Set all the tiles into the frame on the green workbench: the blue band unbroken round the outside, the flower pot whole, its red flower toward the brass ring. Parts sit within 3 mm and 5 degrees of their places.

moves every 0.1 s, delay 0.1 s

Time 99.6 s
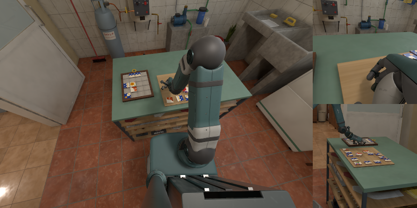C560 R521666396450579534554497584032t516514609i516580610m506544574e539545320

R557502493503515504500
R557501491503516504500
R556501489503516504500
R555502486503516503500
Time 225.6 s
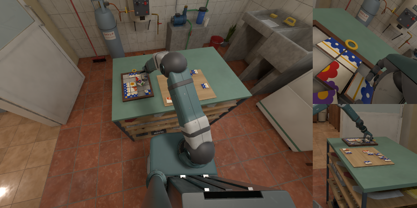C560 R473670422487599498478500598028t516518609i516577611m507545563e516564332

R500509500
R500510500
R500506500
R500502500
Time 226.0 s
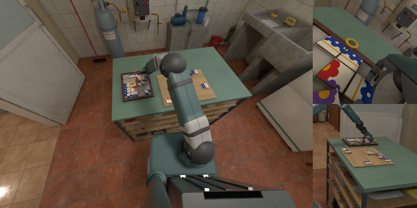C560 R473673422487599497479500598028t516518609i516577611m507545563e515566333

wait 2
Rt500512497i501488496
Rt500501500i500499500
R500499500t499499502i500501502
R500498500
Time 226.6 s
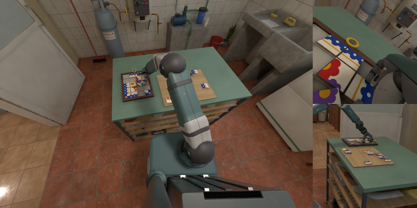C560 R473674422487599498479500598028t516517610i516577611m507545563e515566333

R500495499500499499500t500499502
R499492498501497498500t501499501i500501501m500500502
R498490495502494497500t500497501i499502500m500499505
R496492492504490494500t500496500i500503500m500498507
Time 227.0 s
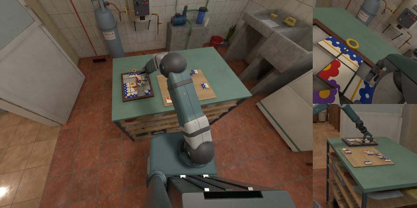C560 R472671422489599498476499597030t516516612i516579613m507545565e515564331

R495493490505487492500t499499499i499502500m500499509
R495495488506485491500t500505498i500496499m500500504
R494496488506485491500t500502499i500499499m500501503
R494497488506484491500t500506499i501493499m500500499
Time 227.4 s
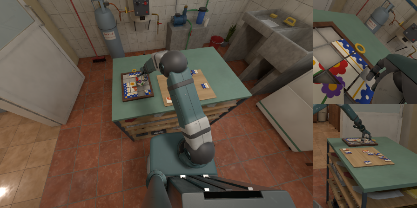C560 R471669417500600505458496590029t515516611i515578613m507543573e515561328

R494497488506484490500t501510498i502490497m500500497
R494497487506484490500i502489497
R495498487507485491500i501494498m500500497
R495499487507485491500t500491498i499509497m500500504
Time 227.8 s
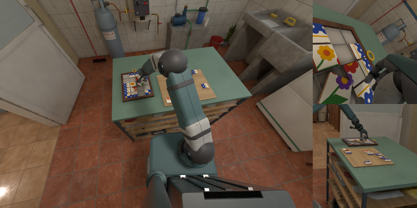C560 R469667413511598515437495578015t516525609i517568610m507543570e513558325

R495499488507485491500t499488500i498512500
R495500488506485491500
R496501489506487492500
R496501491505489493500
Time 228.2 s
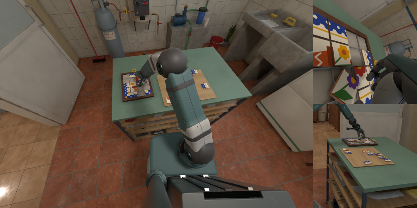C560 R468667408519594528422497562031t515515609i516579610m507543574e512555323

R497502493504492495500
R498502496502495497500
R499502498501497498500
hold
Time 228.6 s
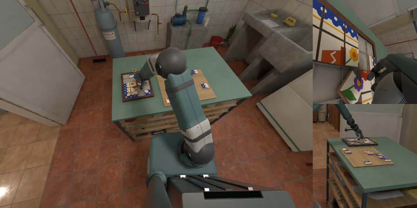C560 R467668406522591535416500554032t515514609i515579610m507543574e511555322

hold
hold
R501506500
R501512500
R501513500
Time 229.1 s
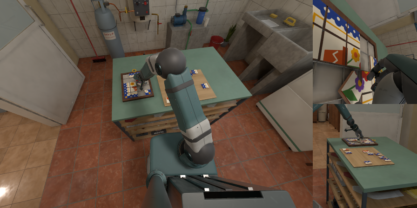C560 R467670406522591535415500553032t515514609i515579610m507543574e511556323

R500510500
R500505500
R500502500
hold
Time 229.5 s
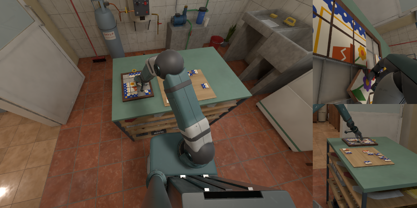C560 R467673406522591535415500553032t515514609i515579610m507543574e510558324

Rt501505498i501495498
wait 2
Rt500503500i500498500m500500499
Rm500500498
Rt500504500i500496499m500500497
Rt500505499m500500497
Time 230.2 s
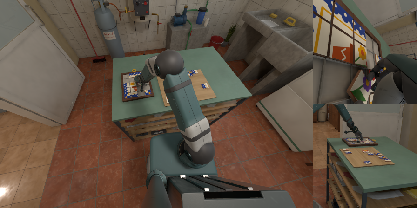C560 R467673406522591535415500553029t516517608i516577608m507544572e510558324

Ri501495498
Rt501506499m500500498
Ri501494498
Rt501508497i501492497
R500499500t501509497m500500499
Rt501511497i502490497
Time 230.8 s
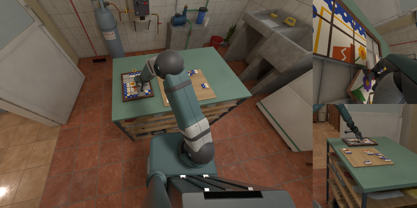C560 R467673406522591535415500553028t516517607i516578608m507544569e510558324

R500498500
R500497500t500511497i502487496m500500499
R500495500
R500493500
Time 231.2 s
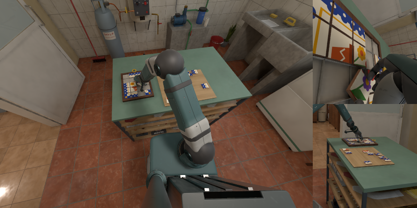C560 R467672406522591535415500553028t516517607i516578608m507544568e511557323

R501490500t501513496i502486495m500500499
R501487500
R500489500t500514496i502485495m500500499
hold
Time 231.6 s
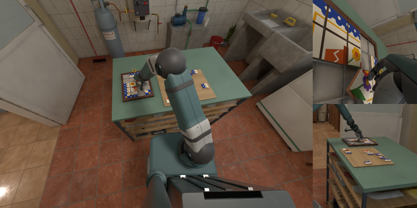C560 R467667406522591535415500553028t517518608i516578608m507544567e512555322

R500499500t500515495i502483494m500501499
hold
Rt501516495i503482494m500500499
R502498500
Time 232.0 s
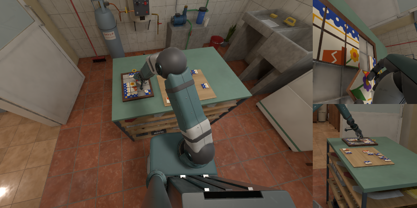C560 R467667406522591535415500553028t516518608i516578608m507544566e512555321

R505496501500501500500t500517494i503481493m500500499
R513495503500502500500
R523496505500504500500t500519493i503480492
R533497506499507501500
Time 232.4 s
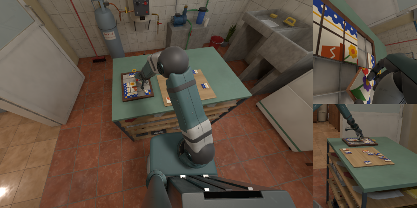C560 R471666407523591535416500555028t517518608i516578608m507544566e513554321

R542499507499509501500
R548501507499510501500t501520492i504479491m500500499
R551502506499510500500
R551503504499510500500t501521492i504477491m500500498
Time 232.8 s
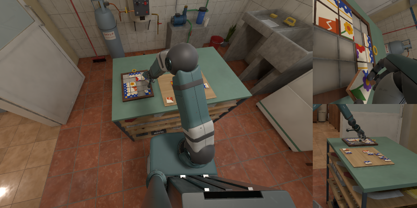C560 R490666410526592530425500566028t517518608i516578608m507544565e521551322

R551506502499510500500
R547508501499510501500t501522491i504476490
R541509500500509501500
R532509499500506500500t501523490
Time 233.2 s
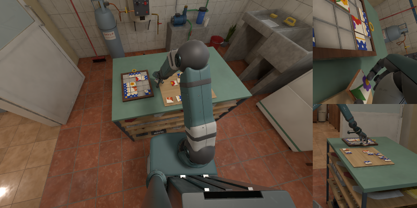C560 R509669410529592525435499576028t517518608i517578608m507544563e528550324

R522510499500504500500
R513511500
R506511500
R502509500
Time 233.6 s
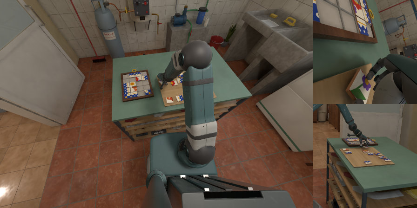C560 R515673410530592524438500579027t516519608i518578609m507544563e530552326

R500506500t501520492i502478491m500501499
R500503500500500500500t501518493i502479492
R500502500t501517493i502480493
Rt501516493i502481493
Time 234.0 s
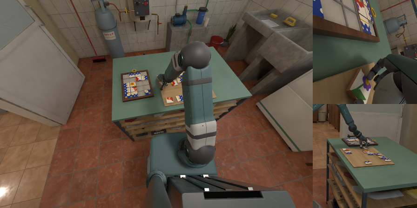C560 R515675410530592524438500579028t516519608i517579609m507545563e530553327

Rt501521491i503476490
Rt502522491i504475489
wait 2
Rt501512496i502486496
Rt499500500i499500500
Rt499498501i499502504
Rt499495503i500503506
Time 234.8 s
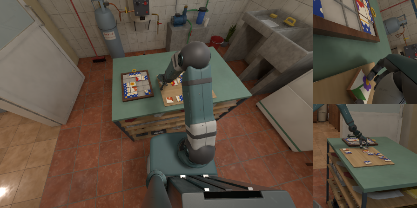C560 R515675410530592524438499579029t516518608i515579610m507545562e530553327

Ri500504506
Ri500502504
R500500500i500503503
R500500500
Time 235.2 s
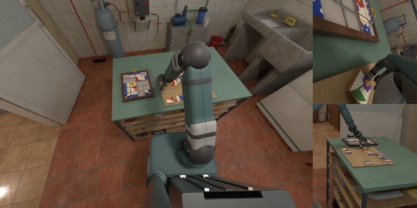C560 R515675410530592524438499579035t515513611i515581616m507545562e530553327

R501496500i500503502
R501490500
R499489499499500500500t500501500i500499499m499498512
R497494497t500508499i501489498m499498510
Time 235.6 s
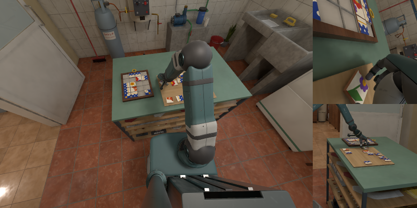C560 R515672409530593524438500579035t515514611i515584617m507544565e531551325

R497498498t500501500i500496497m500499509
R498500499t501509499i501490499m500500501
Rt501515496i502484496m500500497
R500500500500500500500t500497501i500503499m500500501
